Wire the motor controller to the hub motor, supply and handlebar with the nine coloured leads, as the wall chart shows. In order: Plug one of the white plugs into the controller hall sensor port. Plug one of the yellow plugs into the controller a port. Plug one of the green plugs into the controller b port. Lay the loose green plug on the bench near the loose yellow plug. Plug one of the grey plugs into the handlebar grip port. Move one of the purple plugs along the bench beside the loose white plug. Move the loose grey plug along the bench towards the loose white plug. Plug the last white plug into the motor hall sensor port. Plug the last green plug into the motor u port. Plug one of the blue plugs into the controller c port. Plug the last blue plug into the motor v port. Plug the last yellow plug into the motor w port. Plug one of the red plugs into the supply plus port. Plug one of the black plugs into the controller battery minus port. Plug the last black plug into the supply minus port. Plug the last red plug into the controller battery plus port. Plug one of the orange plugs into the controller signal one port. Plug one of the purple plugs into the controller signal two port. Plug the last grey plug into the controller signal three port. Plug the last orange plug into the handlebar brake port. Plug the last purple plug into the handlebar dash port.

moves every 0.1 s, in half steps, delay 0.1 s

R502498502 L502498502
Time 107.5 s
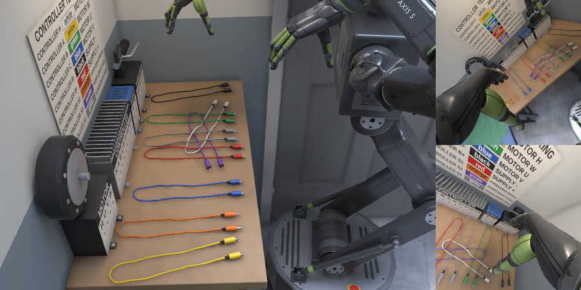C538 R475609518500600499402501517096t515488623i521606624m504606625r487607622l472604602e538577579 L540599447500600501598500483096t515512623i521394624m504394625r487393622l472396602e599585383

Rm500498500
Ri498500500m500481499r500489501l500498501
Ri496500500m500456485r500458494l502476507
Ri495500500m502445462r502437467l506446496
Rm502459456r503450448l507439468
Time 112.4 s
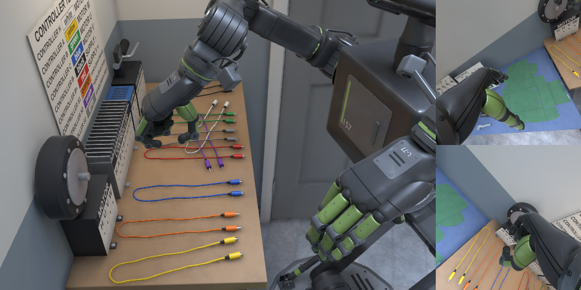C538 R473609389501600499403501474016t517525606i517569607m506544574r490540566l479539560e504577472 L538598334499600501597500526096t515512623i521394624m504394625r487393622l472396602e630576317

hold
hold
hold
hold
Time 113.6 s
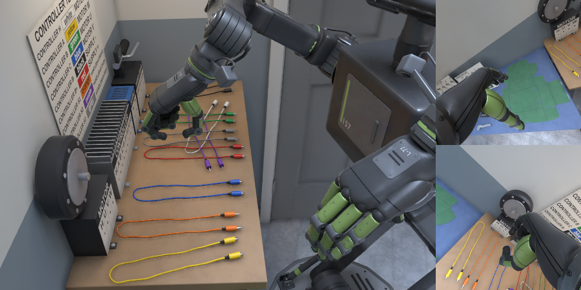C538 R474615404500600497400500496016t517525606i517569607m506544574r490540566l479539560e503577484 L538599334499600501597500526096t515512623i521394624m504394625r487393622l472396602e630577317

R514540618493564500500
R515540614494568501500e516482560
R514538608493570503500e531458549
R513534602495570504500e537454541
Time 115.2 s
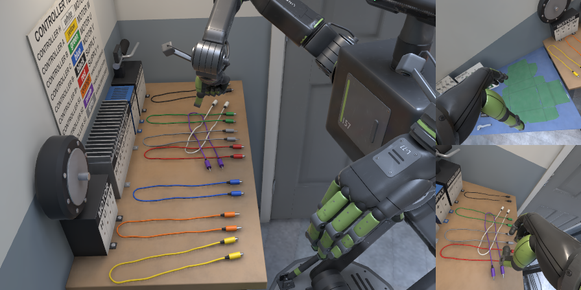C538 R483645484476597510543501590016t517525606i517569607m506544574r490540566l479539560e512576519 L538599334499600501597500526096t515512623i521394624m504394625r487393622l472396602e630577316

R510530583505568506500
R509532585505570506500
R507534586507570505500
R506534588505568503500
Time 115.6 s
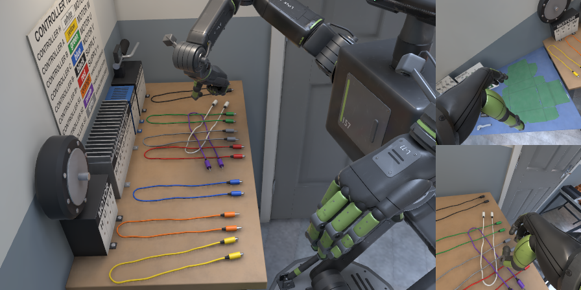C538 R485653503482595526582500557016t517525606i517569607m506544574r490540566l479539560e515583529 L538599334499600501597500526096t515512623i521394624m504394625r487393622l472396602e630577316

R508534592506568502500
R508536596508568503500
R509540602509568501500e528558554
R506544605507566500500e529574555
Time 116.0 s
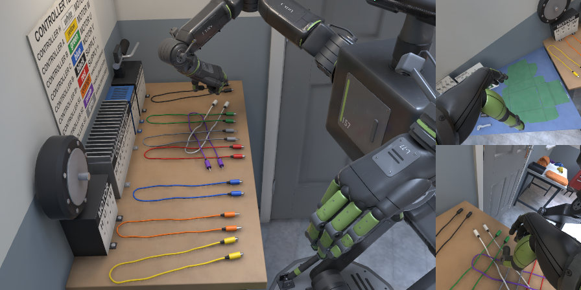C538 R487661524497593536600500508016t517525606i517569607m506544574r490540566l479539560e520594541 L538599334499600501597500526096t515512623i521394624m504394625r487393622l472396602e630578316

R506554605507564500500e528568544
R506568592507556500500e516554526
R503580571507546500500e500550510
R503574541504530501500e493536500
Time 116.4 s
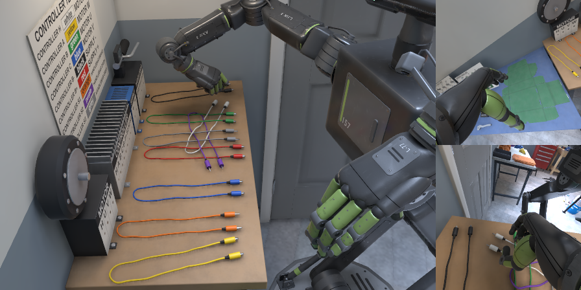C538 R489675545515591539594500465016t517525606i517569607m506544574r490540566l479539560e523607547 L539598334499600501597501526096t515512623i521394624m504394625r487393622l472396602e630577316

R501558516502516501500e491526496
R499530502e492518497
hold
hold
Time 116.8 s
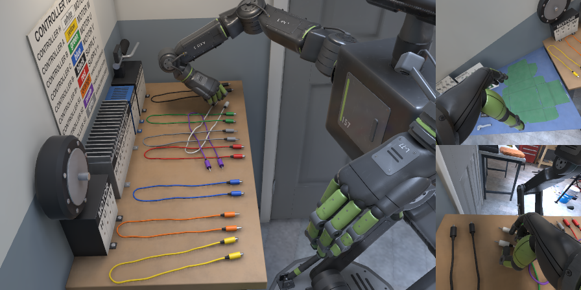C538 R489684547517591538591500459016t517525606i517569607m506544574r490540566l479539560e522611546 L538598334499600501597500526096t515512623i521394624m504394625r487393622l472396602e630577316

hold
R501498498500500500500
R501498498
R503500500500498500500t500502500i500498500
R502504501500494500500t501508497i501493497m500500498r500500498l500500498
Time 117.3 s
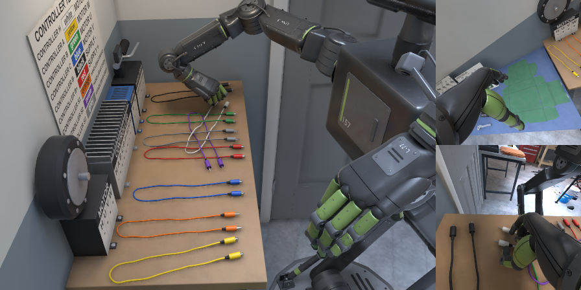C538 R489684547517591538591500459015t517526606i517568607m506544574r490540566l479539560e522611547 L538598334499600501597500526096t515512623i521394624m504394625r487393622l472396602e630577316

R502508501500490500500t500503499i500498499m500500499r499500500l501500500
R503508502500490500500t501508497i501492497m500500498r500500498l500500498
R503508502500490500500t500499501i500499501m500500501r500500501l500500501
R502510504500490500500t501504499i501494499m500500499r500501498l500501499
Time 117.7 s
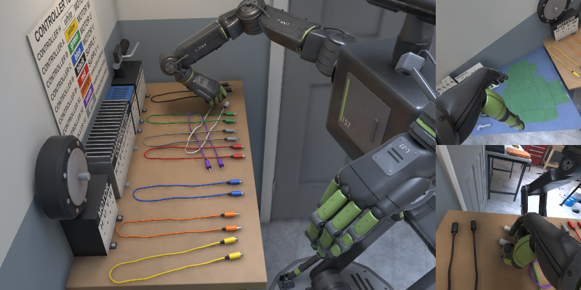C538 R489686548514591539594500466005t518533604i518562605m506544573r490540565l479539558e522611547 L538598334499600501597500526096t515512623i521394624m504394625r487393622l472396602e630577316

R502510501500492500500t500496502i499504502m500500502r500500501l500500501
R502508501r500500501
R500508500i499504502
R501506498e503510502
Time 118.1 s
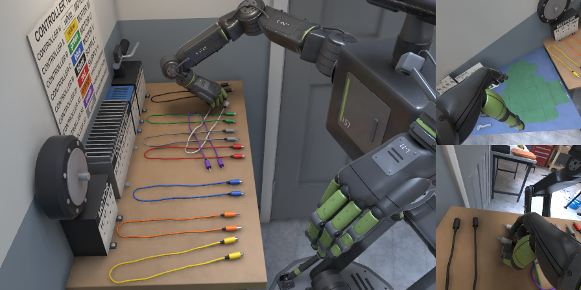C538 R489688548513591540595500469010t518529606i518565607m506543574r490540566l478539559e521612546 L538598334499600501597500526096t515512623i521394624m504394625r487393622l472396602e630577316

R501506498e503510502
R502508501e502508501
R500506500
R501506498
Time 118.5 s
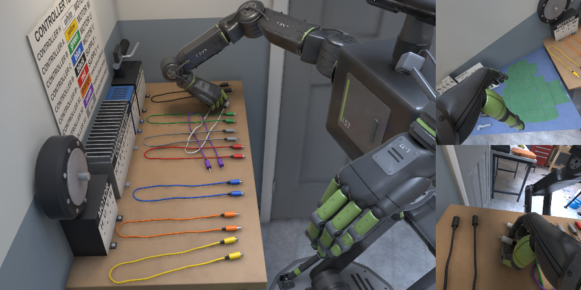C538 R489690548513591540595500469010t518529606i517565608m506543574r490540566l478539559e521614546 L538598334499600501597500526096t515512623i521394624m504394625r487393622l472396602e630577316

R501508498
R501508498
R500508500
R502508501
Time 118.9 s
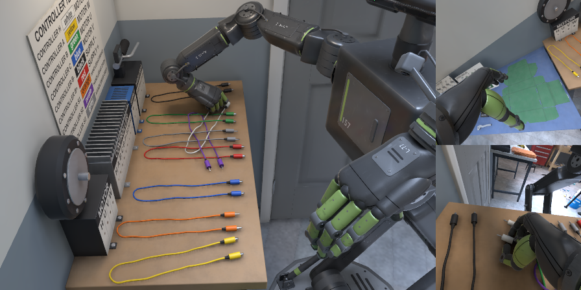C538 R489692548513591540595500469010t518529606i517565608m506543574r490540566l478539559e520615546 L538598334499600501597500526096t515512623i521394624m504394625r487393622l472396602e630577316

hold
R500498500
R500498500
hold
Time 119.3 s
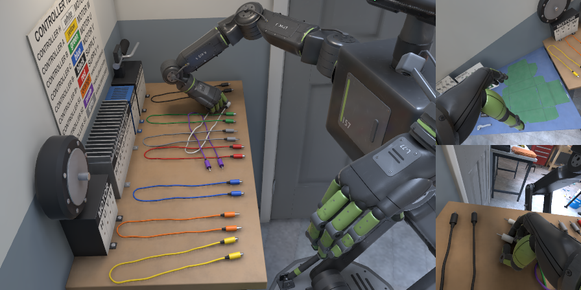C538 R489692548513591540595500469010t518529606i518565608m506543574r490540566l478539559e520615545 L538598334499600501597500526096t515512623i521394624m504394625r487393622l472396602e630577316

R503498500
hold
hold
hold
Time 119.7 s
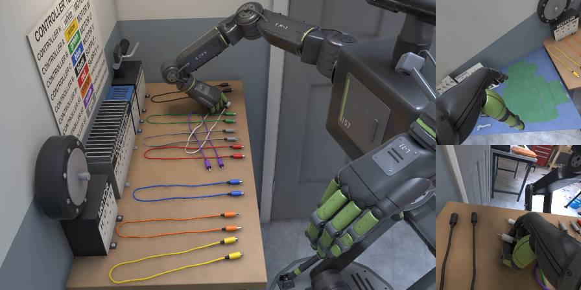C538 R489692548513591540595500469010t518529606i517565608m506543574r490540566l478539559e520615546 L538598334499600501597500526096t515512623i521394624m504394625r487393622l472396602e630577316

hold
hold
R503500500t499502500i500498500
R506500499502500501500t500505500i501495500
R506500499
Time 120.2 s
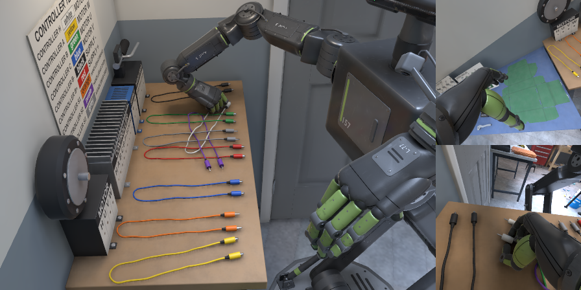C538 R489692548513591540595500469007t518531606i518563608m506543574r490540566l478539559e521615546 L538598334499600501597500526096t515512623i521394624m504394625r487393622l472396602e630577316

Ri501495500
Ri500495500
Rt500497500i500499500
Rt500502498i500496498m500500498r500500499l501500499
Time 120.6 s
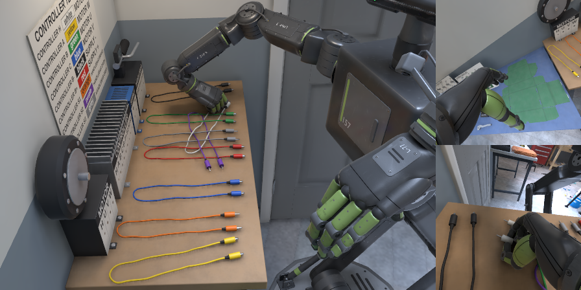C538 R490692548513591540595501469004t518532606i518559608m506543574r490540566l478539559e521615546 L539598334499600501597500526096t515512623i521394624m504394625r487393622l472396602e630577316

Rt501508495i502493495m500500497r500500497l501500497
Rt501512494i502488493m500500497
Rt501510496i502490495m500500497r500500497l501500497
Rt500505499i501494498m500500497r500500497l501501498
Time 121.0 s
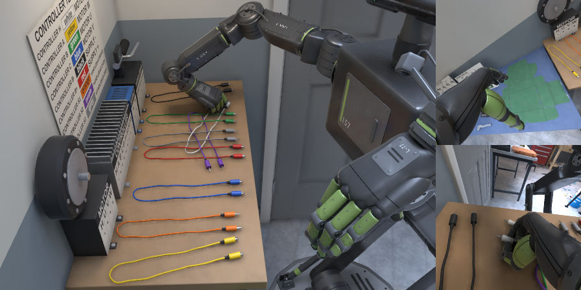C538 R490693548513591540595501469001t518534605i519557606m506543571r490540563l479539556e521615546 L538598334499600501597500526096t515512623i521394624m504394625r487393622l472396602e630577316

Rt500504499i501495499m500500497l501501498
R502498497m500500497r500500497l500500498
R502498497m500500497l500500498
Rt500506497i501493496m500500497r500501497l500500498
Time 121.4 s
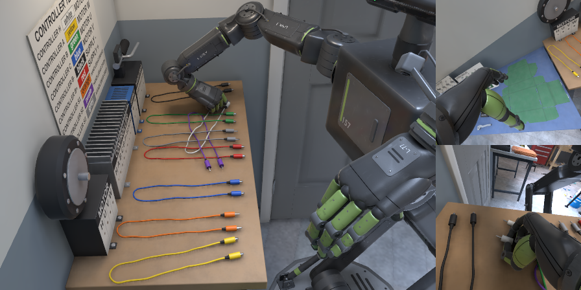C538 R490692547513591540595501469002t518534606i519558608m506544567r490540559l479540554e521615546 L538598334499600501597500526096t515512623i521394624m504394625r487393622l472396602e630577316

Rt500504498i501495497m500500497l500501498
hold
Rm500501498r499501499l500501499
Rl500501499
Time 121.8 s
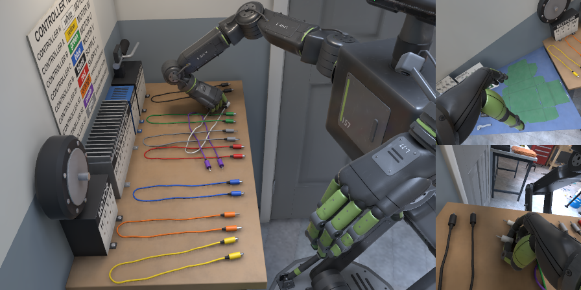C538 R490692547513591540595501469002t518534606i519558608m506544564r490541557l479541552e521615546 L538598334499600501597500526096t515512623i521394624m504394625r487393622l472396602e630577316

hold
R501496498t501505498i501494497r500501499
R501478498t501508496i501491495r500502499
R500454497500498500500t501509496
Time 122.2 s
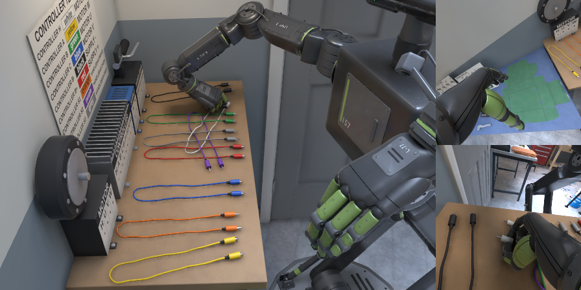C538 R490691547513591540595500469002t518534606i519558608m506545563r490542556l478541551e522614547 L538598334499600501597500526096t515512623i521394624m504394625r487393622l472396602e630577316

R496430485500488503500i502490495
R492416467503478507500
R481424437503468510500t501511495i502489495
R472444412504460512500t501513493i501488493
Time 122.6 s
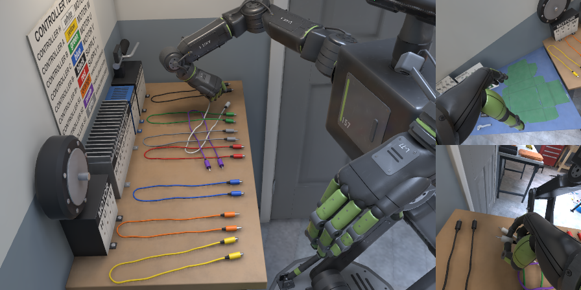C538 R487675540502591542599505484002t517534606i520557608m506545563r490543556l478541551e524609548 L539598334499600501597500526096t515512623i521394624m504394625r487393622l472396602e630577316

R466468395502454514500t502513494m500501499e457470460
R464488389501450516500
R464498389498446516500t503515492i502486491
R465500390496442517500t503517490i502484490
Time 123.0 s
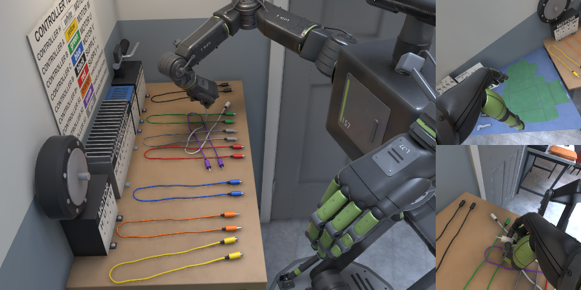C538 R478672516476589539596516522002t517534606i519557608m506546562r490543556l478541551e514604538 L538599334499600501597500526096t515512623i521394624m504394625r487393622l472396602e630577316

R464500391493440517500t503519489i503483489
R463500393493440517500t503520487i504481487
R465498394491440516500
R463498393487438515500e473486451
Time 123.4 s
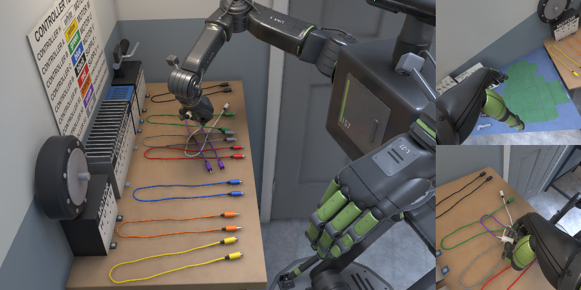C538 R469672492452586518575529560001t517535606i519557607m506546562r490543556l478541551e506602527 L538599334499600501597500526096t515512623i521394624m504394625r487393622l472396602e630577316

R462498395486440512500t504518489i504483489
R462498395485442511500t503520487i504481487
R464500396484444508500
R462500395484446508500
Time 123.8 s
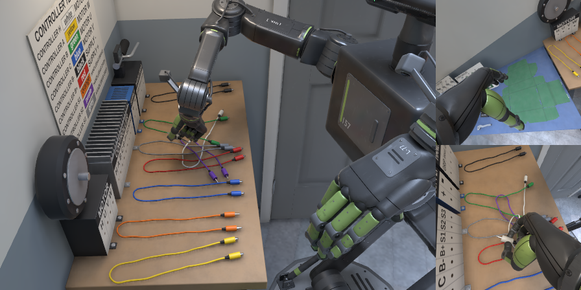C538 R460672467444582486540542582001t517535606i519557608m506546562r490543556l478541551e501600517 L538599334499600501597500526096t515512623i521394624m504394625r487393622l472396602e630577316

R458502394485450507500t504520488
R454506399485454504500e482504453
R445518415486460502500
R438530432489468502500
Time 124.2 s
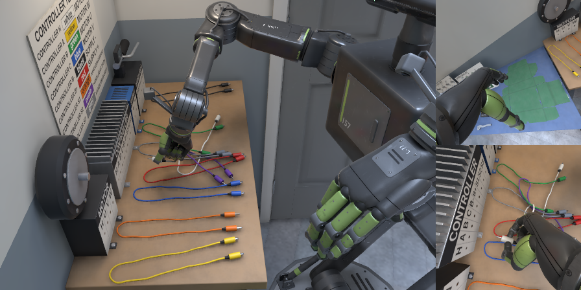C538 R450674444451577459509551586001t517535606i519557608m506546562r490543556l478541551e497602507 L538599334499600501597500526096t515512623i521394624m504394625r487393622l472396602e630577316

R443534459492478501500
R454532485496490502500t503521487i504480486
R476520500
R493506503499500502500t503520488i504481488
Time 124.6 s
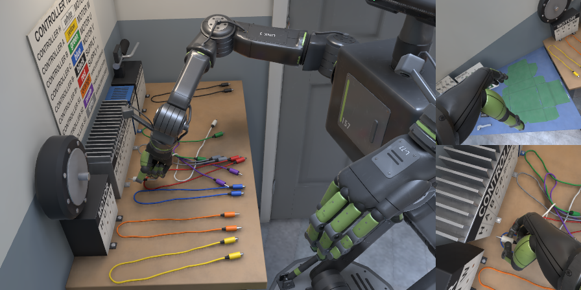C538 R440681437455575452500554584001t517535606i519557608m506546562r490543556l478541551e495608501 L538599334499600501597500526096t515512623i521394624m504394625r487393622l472396602e630577316

Rt503518490i504483489
Rt502514493i502486492r500501499l500501499
Rt502510495i502490495
Rr500500499
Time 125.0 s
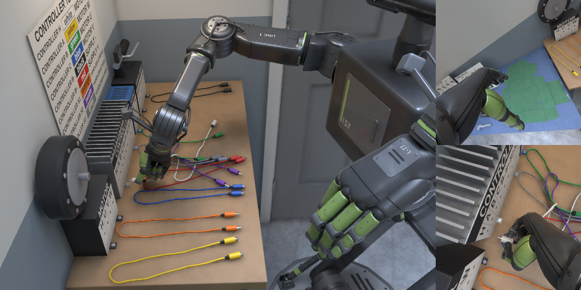C538 R440681437455575452499554584002t516534606i520557608m506546562r490544555l478542550e495608502 L538599334499600501597500526096t515512623i521394624m504394625r487393622l472396602e630577316

R499498504
hold
hold
R502498504
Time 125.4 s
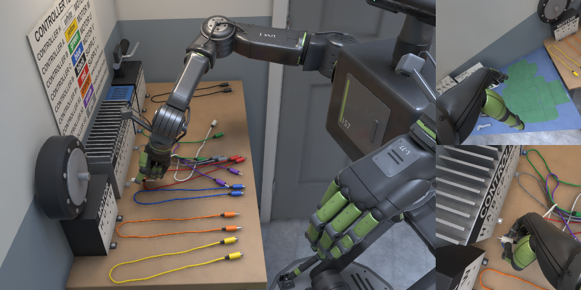C538 R440681438455575452499554584002t517534606i519557608m506546562r490543555l478542550e495608502 L538599334499600501597500526096t515512623i521394624m504394625r487393622l472396602e630577316

hold
hold
hold
hold
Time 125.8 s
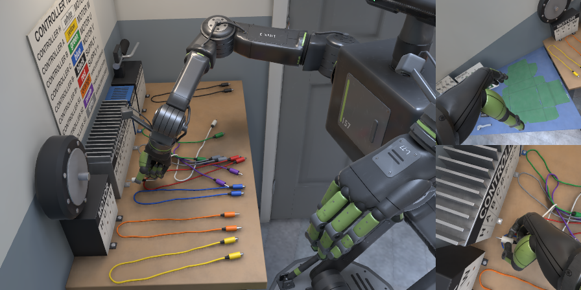C538 R440681438455575452499554584002t517534606i519557608m506546562r490543555l478542550e495608502 L538599334499600501597500526096t515512623i521394624m504394625r487393622l472396602e630577316

hold
hold
hold
hold
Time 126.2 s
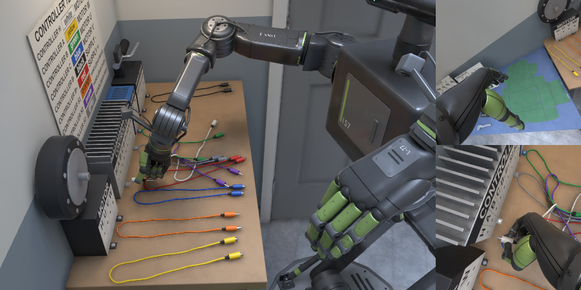C538 R440681438455575452499554584002t517534606i519557608m506546562r490543555l478542550e495608502 L538599334499600501597500526096t515512623i521394624m504394625r487393622l472396602e630577316

hold
hold
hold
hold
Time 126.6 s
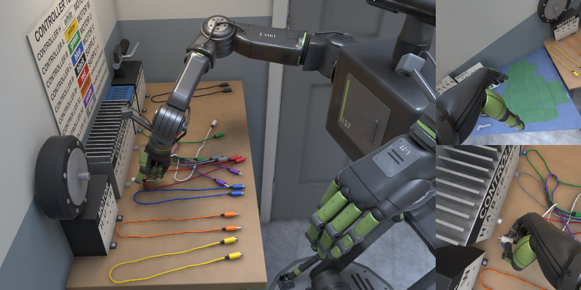C538 R440681438455575452499554584002t517534606i519557608m506546562r490543555l478542550e495608502 L538599334499600501597500526096t515512623i521394624m504394625r487393622l472396602e630577316

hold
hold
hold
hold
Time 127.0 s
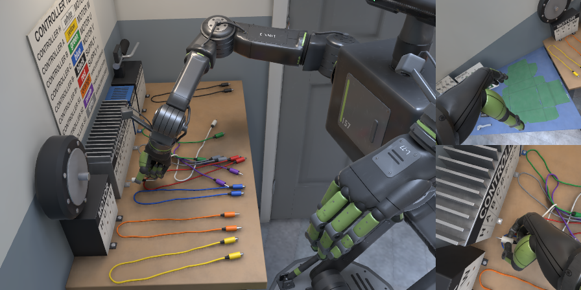C538 R440681438455575452499554584002t517534606i519557608m506546562r490543555l478542550e495608502 L538599334499600501597500526096t515512623i521394624m504394625r487393622l472396602e630577316

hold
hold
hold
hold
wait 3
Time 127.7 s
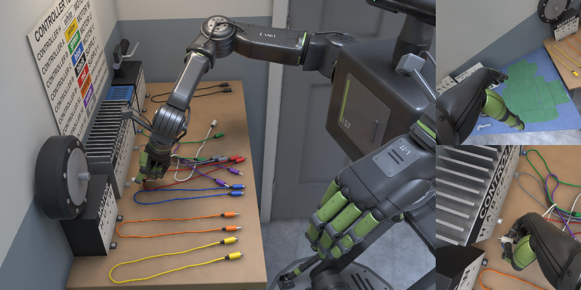C538 R440681438455575452499554584002t517534606i519557608m506546562r490543555l478542550e495608502 L538599334499600501597500526096t515512623i521394624m504394625r487393622l472396602e630577316

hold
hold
R499498502500502497500
R493496503499506492500
R490494503500510490500
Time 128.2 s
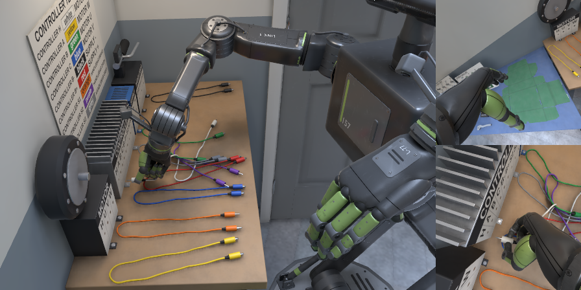C538 R439681438456576452503554584002t517534606i519557608m506546562r490543555l478542550e495608501 L538599334499600501597500526096t515512623i521394624m504394625r487393622l472396602e630577316

R490494503500508493500
R490496503500504497500
R490498503
R489498502
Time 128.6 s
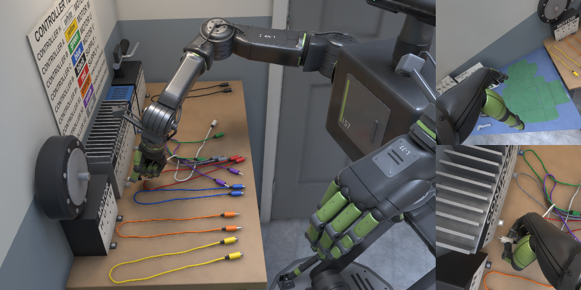C538 R437680439457578454508554584002t517534606i519557608m506546562r490543555l478542550e494608499 L538599334499600501597500526096t515512623i521394624m504394625r487393622l472396602e630577316

R490498503
R490498503
R493498503
R494498501
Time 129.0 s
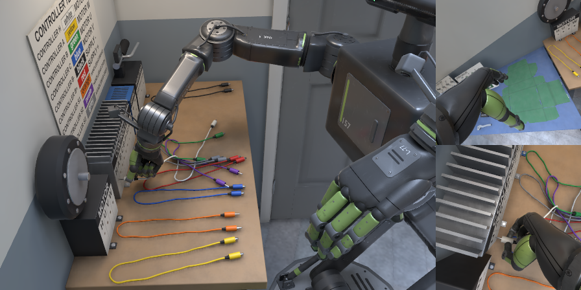C538 R434680439457578454508554584002t517534606i519557608m506546562r490543555l478542550e494609498 L538599334499600501597500526096t515512623i521394624m504394625r487393622l472396602e630577316

hold
R499498502500502500500
R499498502
R497498500500502497500
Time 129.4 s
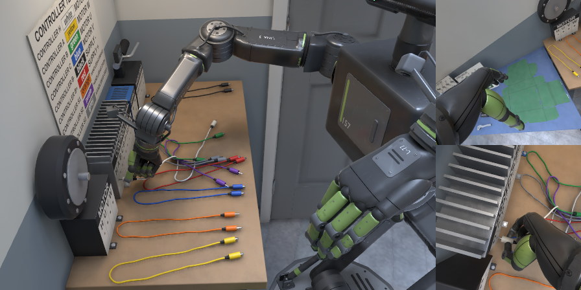C538 R434680439457578455509554584002t517534606i519557608m506546562r490543555l478542550e494609498 L538599334499600501597500526096t515512623i521394624m504394625r487393622l472396602e630577316

R497496500500502497500
R496496502t502512494i502488494r500500501l500499501
R496498502500502500500t503514493i503486492
R496498502t503516492i503485491
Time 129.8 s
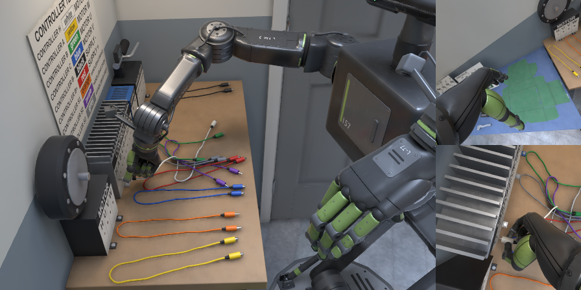C538 R433680439457578455511554584002t516534606i518557608m506546562r490543556l478542551e494609497 L538599334499600501597500526096t515512623i521394624m504394625r487393622l472396602e630577316

R494498501t504518490i504483489
Rt504520488i504481487
Rt505521487i505480486
hold
